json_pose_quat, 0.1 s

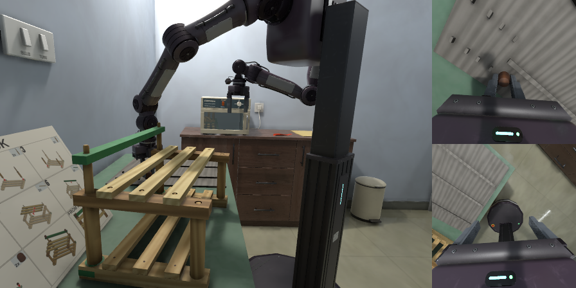R 376 -13 282, 0 0 -100, 0 -100 0, 110. L 414 465 34, 0 0 -100, -10 -99 0, 26. Base. Camera -474 917 367, 72 -67 -21, -67 -74 3
{"right": {"position": [0.376, -0.013, 0.282], "rotation": [0.001, 1.000, 0.000, -0.001], "gripper": 0.110}, "left": {"position": [0.414, 0.465, 0.034], "rotation": [0.001, -0.999, 0.051, 0.002], "gripper": 0.026}, "base": [0.000, 0.000, 0.000]}

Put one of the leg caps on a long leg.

{"left": {"position": [0.413, 0.466, 0.050], "rotation": [0.001, -0.999, 0.051, 0.001], "gripper": 0.001}}
